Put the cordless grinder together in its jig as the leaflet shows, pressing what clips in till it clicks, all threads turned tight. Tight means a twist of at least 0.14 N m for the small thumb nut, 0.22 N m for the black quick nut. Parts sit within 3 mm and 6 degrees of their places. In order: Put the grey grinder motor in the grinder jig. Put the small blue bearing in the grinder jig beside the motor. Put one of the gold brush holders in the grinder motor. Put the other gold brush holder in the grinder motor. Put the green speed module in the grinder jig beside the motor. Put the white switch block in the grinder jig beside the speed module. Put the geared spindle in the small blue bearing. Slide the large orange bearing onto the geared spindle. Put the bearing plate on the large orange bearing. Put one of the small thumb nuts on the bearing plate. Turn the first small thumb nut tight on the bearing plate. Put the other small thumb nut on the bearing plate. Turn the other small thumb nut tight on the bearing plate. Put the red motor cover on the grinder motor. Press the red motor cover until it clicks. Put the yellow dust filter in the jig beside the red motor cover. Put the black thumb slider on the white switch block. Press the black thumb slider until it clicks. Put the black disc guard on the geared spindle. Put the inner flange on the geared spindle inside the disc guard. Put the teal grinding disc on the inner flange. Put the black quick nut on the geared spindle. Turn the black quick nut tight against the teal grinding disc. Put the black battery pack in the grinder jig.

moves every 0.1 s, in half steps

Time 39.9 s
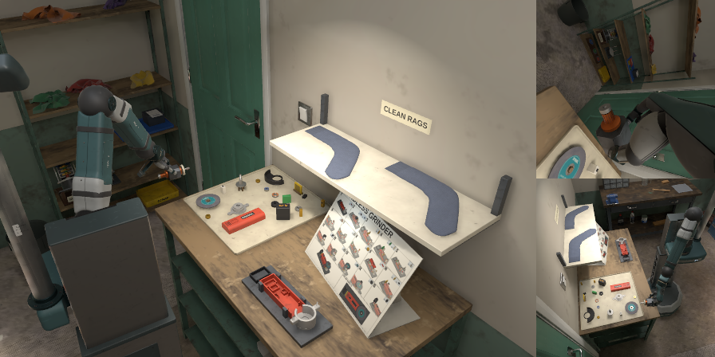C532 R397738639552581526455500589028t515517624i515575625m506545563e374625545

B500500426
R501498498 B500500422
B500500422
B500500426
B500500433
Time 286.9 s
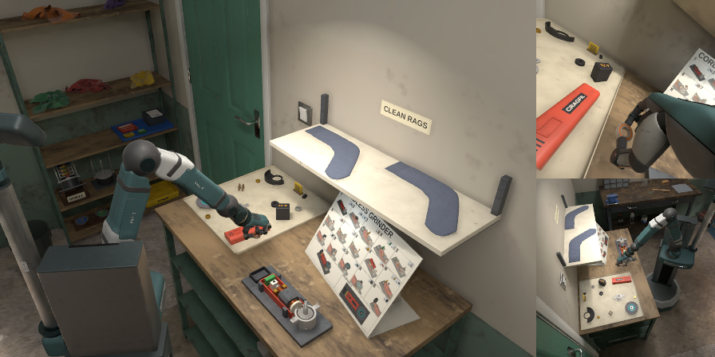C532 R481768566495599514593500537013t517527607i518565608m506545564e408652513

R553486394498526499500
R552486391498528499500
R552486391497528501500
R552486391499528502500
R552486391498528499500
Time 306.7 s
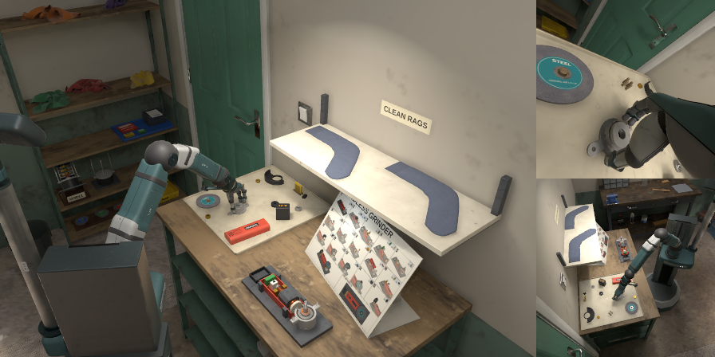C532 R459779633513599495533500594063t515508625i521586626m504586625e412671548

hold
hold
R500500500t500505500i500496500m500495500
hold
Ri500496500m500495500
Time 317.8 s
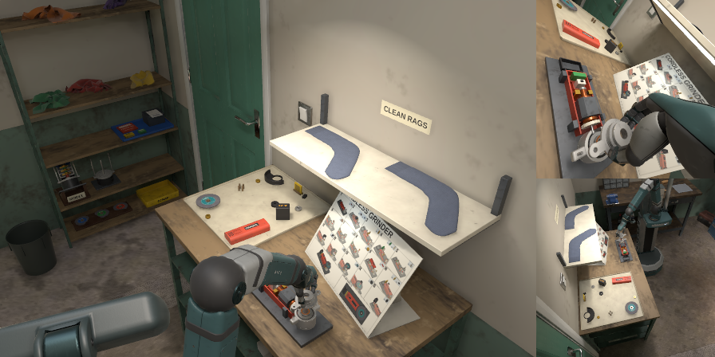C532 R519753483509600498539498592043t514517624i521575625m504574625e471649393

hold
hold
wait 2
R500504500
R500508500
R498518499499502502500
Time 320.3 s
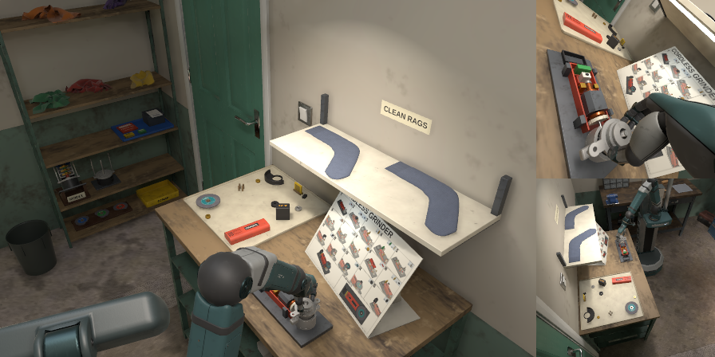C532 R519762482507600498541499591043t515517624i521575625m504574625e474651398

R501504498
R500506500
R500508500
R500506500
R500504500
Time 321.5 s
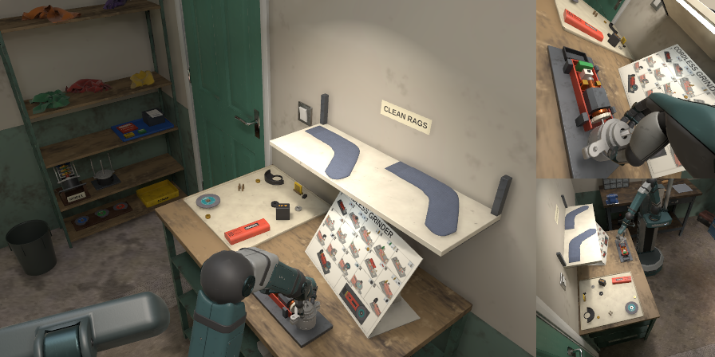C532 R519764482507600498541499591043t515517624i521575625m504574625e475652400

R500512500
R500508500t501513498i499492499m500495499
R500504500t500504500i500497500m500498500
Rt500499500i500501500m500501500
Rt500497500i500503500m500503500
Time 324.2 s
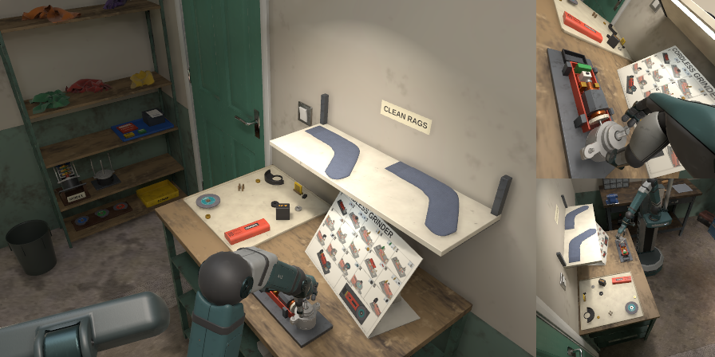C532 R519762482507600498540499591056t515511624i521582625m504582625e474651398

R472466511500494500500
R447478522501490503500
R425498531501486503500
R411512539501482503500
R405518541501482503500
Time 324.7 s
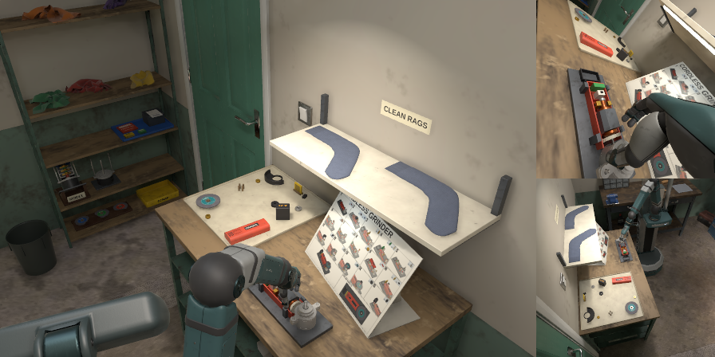C532 R505759488506600499531499595056t515511624i521582625m504582625e470650397

R402520541500482504500
R401522543500482504500
R401520543502482504500
R400522542502482504500
R401520540500482504500
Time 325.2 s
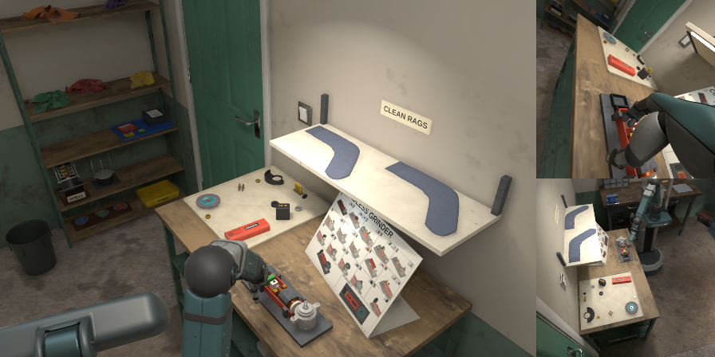C532 R484763498503600500517499599056t515512624i521582625m504582625e466653405

R402520541500484504500
R410518537500486504500
R423516530501488503500
R446510519501492503500
R470506510
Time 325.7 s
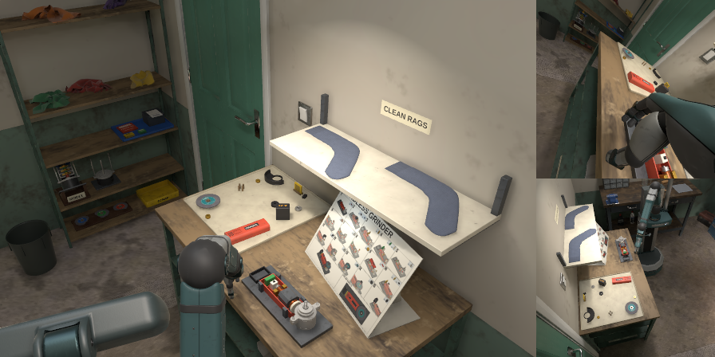C532 R463768507501600500504500600056t515512624i521582625m504582625e462656413

R486502503502498501500
R495500501
hold
hold
hold
Rt500497501i499504501m500495498
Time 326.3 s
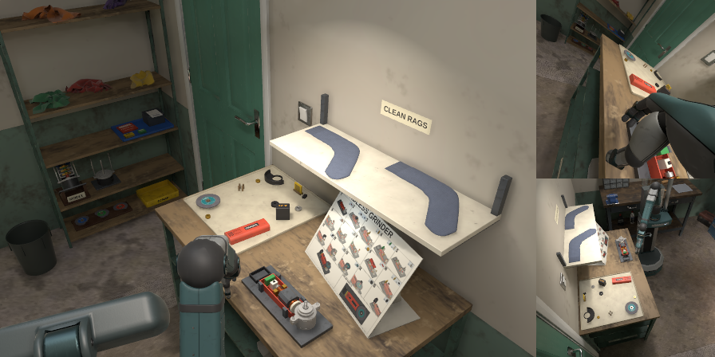C532 R460768508500600500503500600056t515512624i521582625m504582625e461656414

Rt500490501i498511501m500482489
Rt500483500i496518499m501468472
Rt500481498i495518497m502468461
Rt500486497m502480462
Rt500492498m501493477
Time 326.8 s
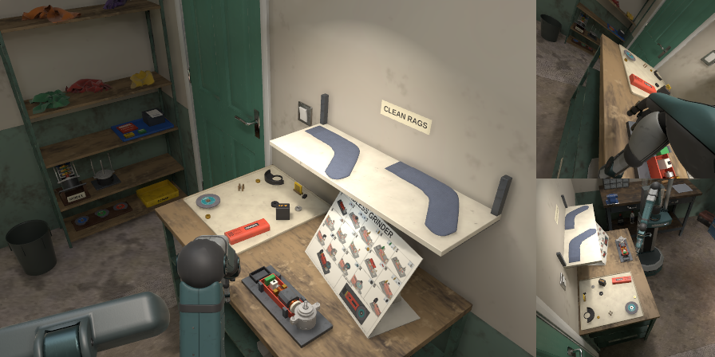C532 R460768508500600500503500600069t515490623i516604624m506544581e461656414

Ri499502500
Rm500500497
hold
Rm500500499
B502500500
B507500500
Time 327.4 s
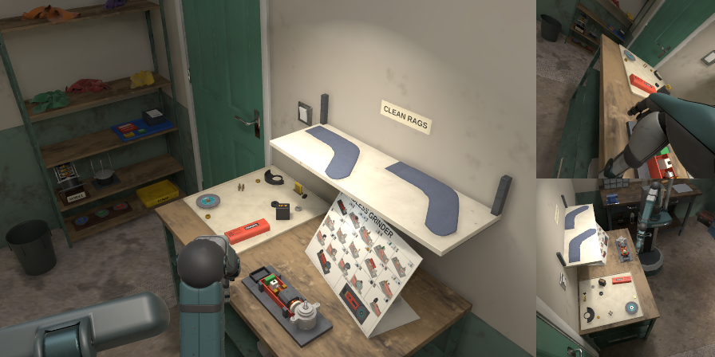C532 R460768508500600500503500600072t515488623i515606624m506544575e461656414

B514500500
B522500500
B528500500
B535500499
B541500499
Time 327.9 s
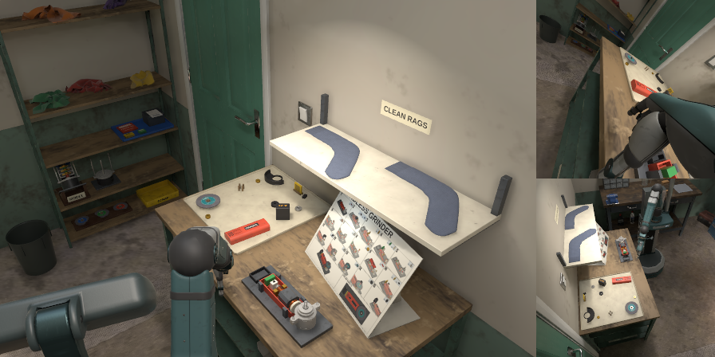C532 R454768516500600501503499600072t515488623i515606624m506544575e454656423

B547500499
B552500500
B557500500
B563500500
B567500500
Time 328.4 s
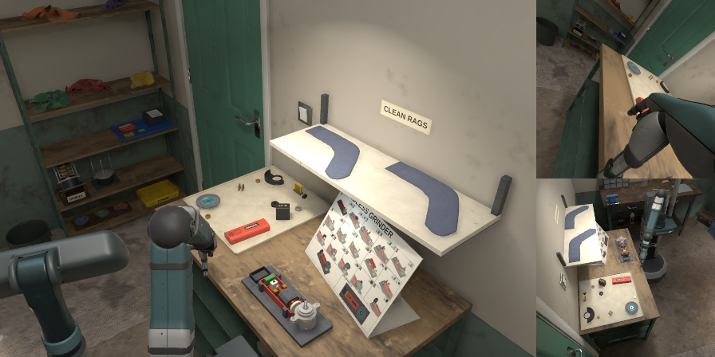C532 R438768540500600501503499600072t515488623i515606624m506544575e439656446

B570500499
B572500499
B575500499
B577500500
B578500500
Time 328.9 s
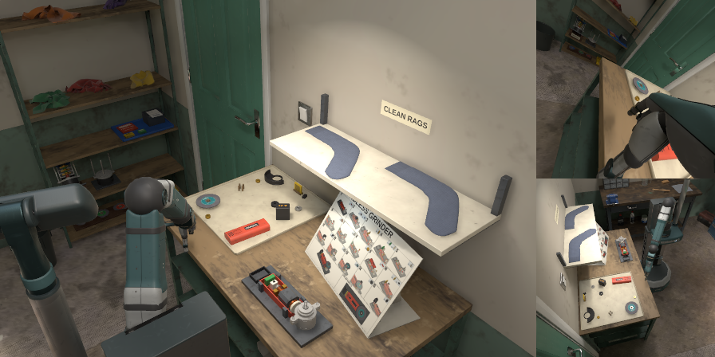C532 R416768570500600501503499600072t515488623i515606624m506544575e417656476

B578500499
B577500499
B577500499
B576500500
B573500499
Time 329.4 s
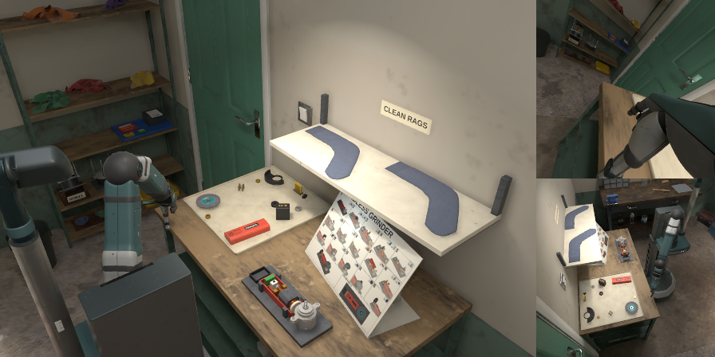C532 R396768599500600500503500600072t515488623i515606624m506544575e395656508

B570500499
B567500499
B563500500
B559500500
B554500500
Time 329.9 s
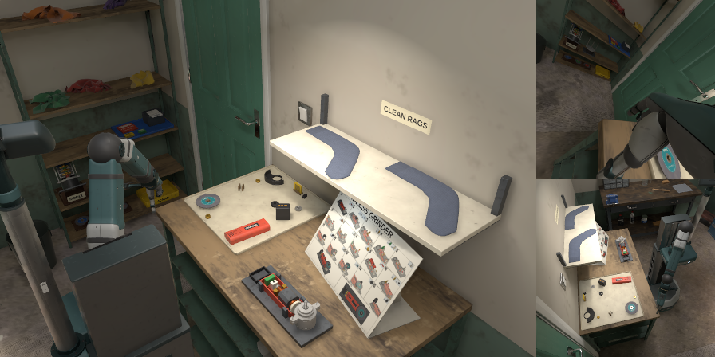C532 R375768630500600500503500600072t515488623i515606624m506544575e375656536

B549500500
B542500500
B536500499
B529500499
B523500500
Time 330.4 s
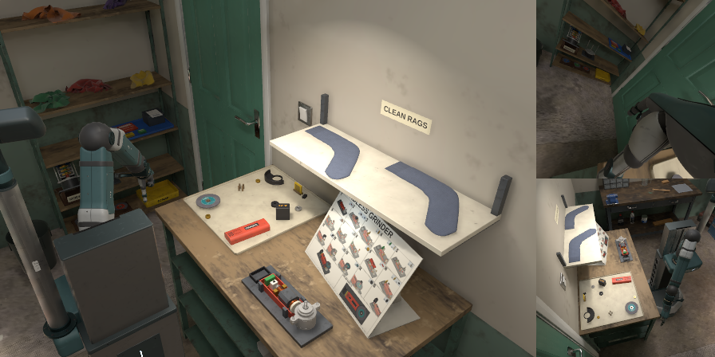C532 R363768647500600500504500600072t515488623i515606624m506544575e364656553

R500500500 B516500500
B510500500
B504500498
B500500493
B499500483
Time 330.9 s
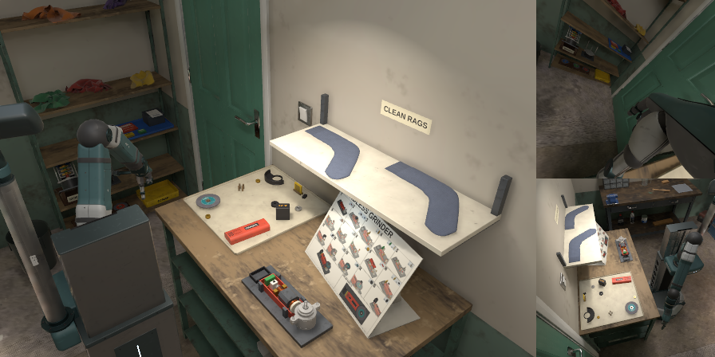C532 R361768651500600500504500600072t515488623i515606624m506544575e361657557

B499500472
R502500501 B500500463
B500500454
B500500446
B500500437
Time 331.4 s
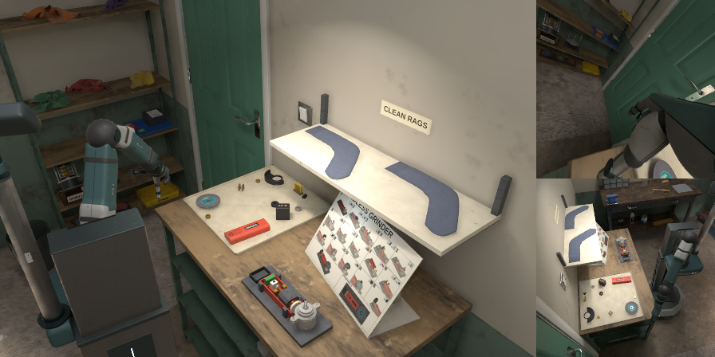C532 R379768651500600500516500599072t515488623i515606624m506544575e369657557

R503500499 B500500431
B500500426
B500500421
B500500417
B500500415
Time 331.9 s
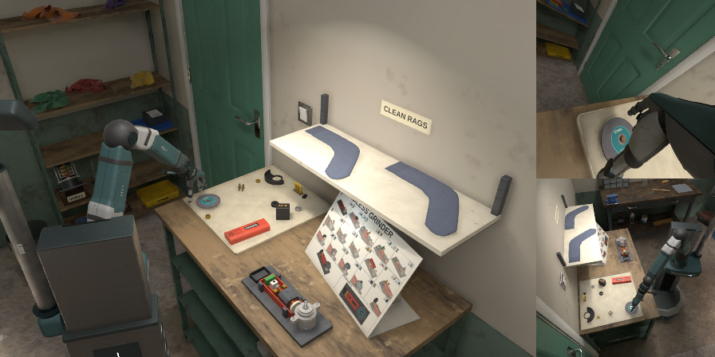C532 R421768641500600500543500590072t515488623i515606624m506544575e383657555

B500500414
B500500414
B500500414
B500500416
B500500420
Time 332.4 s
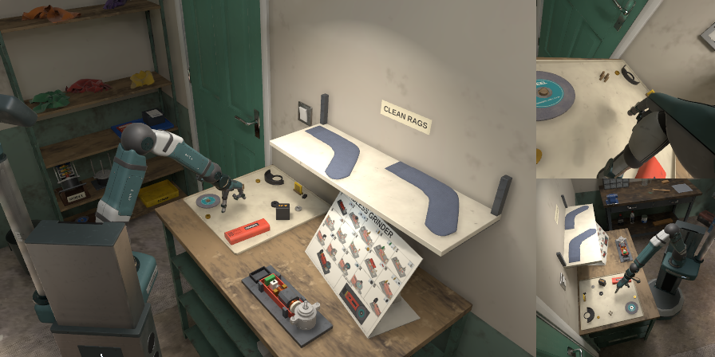C532 R459768619500600500568500573072t515488623i515606624m506544575e398657548

B500500425
B500500431
B500500437
R500500500 B500500444
B500500453
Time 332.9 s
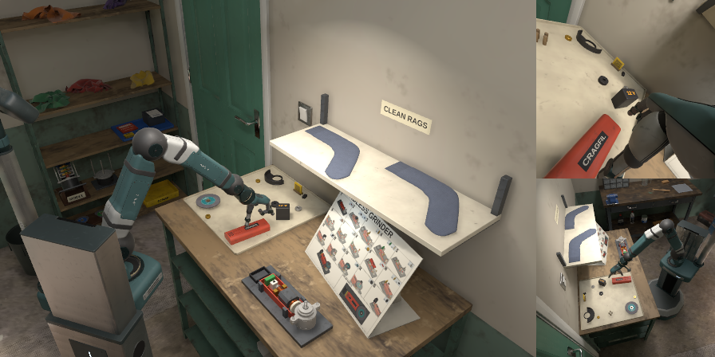C532 R484768594500600500584500555072t515488623i515606624m506544575e407657540

B500500461
R500500500 B500500471
B500500481
R499500502 B500500492
hold
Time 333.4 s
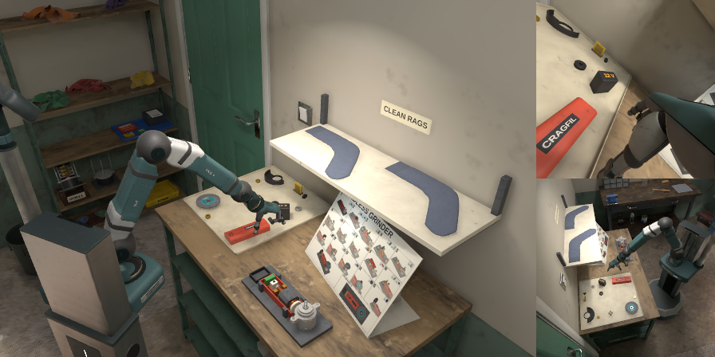C532 R492768583500600500589500546072t515488623i515606624m506544575e411657536

hold
hold
R500500500
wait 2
R497500505500498500500t500506502i500494502
R489500514500496500500t500517502i500483502
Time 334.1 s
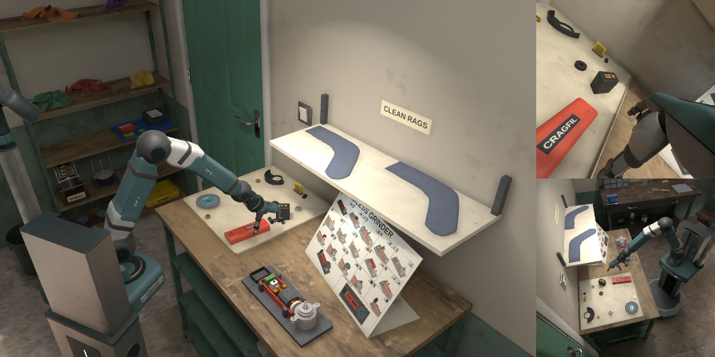C532 R492768584500600500588500547072t515488623i515605624m506544575e410657536

R474502536500492500500i500485501
R457504556500486500500i500489500
R446506573500480500500t500508499i500491499
R442506584500478500500t500510500i500489500
R445506595500478500500t500511500i500489500
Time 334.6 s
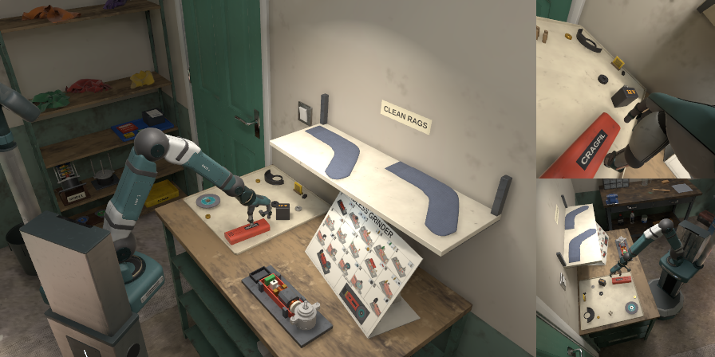C532 R482769598501600500581499558040t515508625i515583625m506544575e408657541

R450506601500478500500t500511500i500489500
R462506605500480500500t500509500i500495500
R471504609500482500500t500507500i500495500
R482504611502484501500t500501499i500494499m500500499
R491504611500486500500t500502500i500497500m500500499
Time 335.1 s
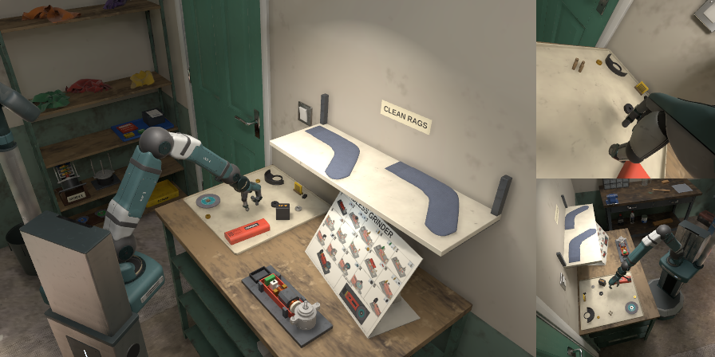C532 R474771624500600500570500571022t515521625i515572625m506544574e409662552

R498504611500486500500t500505499i500495499
R504502610500488500500t500502500i500501500m500500501
R505502611501490498500m500500501
R506502609503490499500
R506504609501490498500
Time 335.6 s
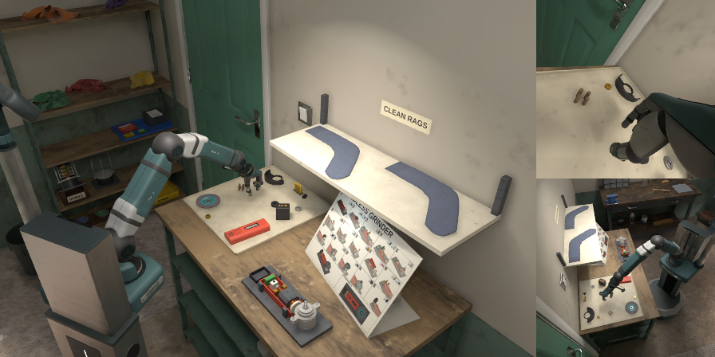C532 R475772652500600500562500579019t515523624i515571625m506543574e414674567

R506502609500490500500
R508502610501492498500
R507502607503492499500
R508502598503494499500
R506502586501494498500
